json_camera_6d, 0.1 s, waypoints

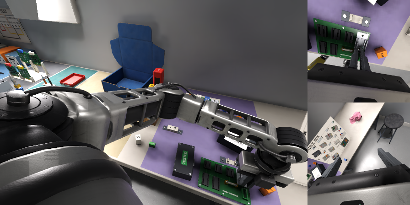R 520 155 -81, 63 42 65, 34 60 -72, 110. L 293 252 443, 0 77 64, 94 23 -27, 8. Base. Head 48 40. Camera 1345, 0 -77 -64
{"right": {"position": [0.520, 0.155, -0.081], "rotation": [0.697, -0.677, -0.238, 0.341, 0.603, -0.721], "gripper": 0.110}, "left": {"position": [0.293, 0.252, 0.443], "rotation": [0.351, -0.602, 0.717, 0.936, 0.229, -0.266], "gripper": 0.008}, "base": [0.000, 0.000, 0.000], "head": [0.842, 0.698]}

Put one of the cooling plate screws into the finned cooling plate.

{"right": {"position": [0.520, 0.155, -0.082], "rotation": [0.697, -0.677, -0.238, 0.341, 0.603, -0.721], "gripper": 0.110}, "left": {"position": [0.293, 0.263, 0.452], "rotation": [0.351, -0.603, 0.717, 0.937, 0.227, -0.267], "gripper": 0.000}, "base": [0.000, 0.000, 0.000], "head": [0.838, 0.698]}
